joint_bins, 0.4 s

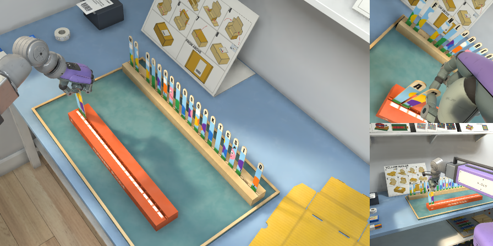R joints -36 99 48 -17 -70 29, 568 335 141, -5 -3 -100, 99 14 -5, 0, tips 17 38 103, 20 54 102, 7 33 70, -8 29 64, -17 31 56. Torso joints 523. Base. Camera 464 -601 1101, 27 58 -77, 92 -38 4

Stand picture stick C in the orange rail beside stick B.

138 141 138 134 119 115 15 128 122 128 126 137 130 127 130 138 127 129 136 127 128 134 128 128 128 128
